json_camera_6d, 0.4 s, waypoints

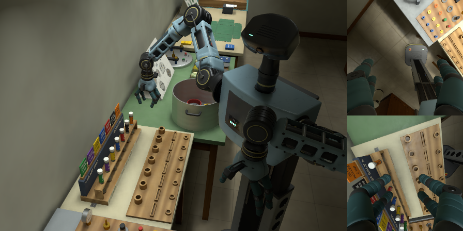R -127 -69 1622, -2 81 59, 89 29 -36, 49, tips 19 -33 131, 19 32 131, -19 33 131, -19 -33 131. L 188 199 860, -2 81 59, -59 -48 64, 112, tips 19 66 131, 19 -66 131, -19 -66 131, -19 66 131. Base. Camera 1189, 2 -81 -59
{"right": {"position": [-0.127, -0.069, 1.622], "rotation": [0.459, -0.517, 0.723, 0.888, 0.286, -0.359], "gripper": 0.049, "thumb": [0.019, -0.033, 0.131], "index": [0.019, 0.032, 0.131], "middle": [-0.019, 0.033, 0.131], "ring": [-0.019, -0.033, 0.131]}, "left": {"position": [0.188, 0.199, 0.860], "rotation": [-0.806, 0.338, -0.487, -0.592, -0.485, 0.644], "gripper": 0.112, "thumb": [0.019, 0.066, 0.131], "index": [0.019, -0.066, 0.131], "middle": [-0.019, -0.066, 0.131], "ring": [-0.019, 0.066, 0.131]}, "base": [0.000, 0.000, 0.000]}

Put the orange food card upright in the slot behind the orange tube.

{"done": true}
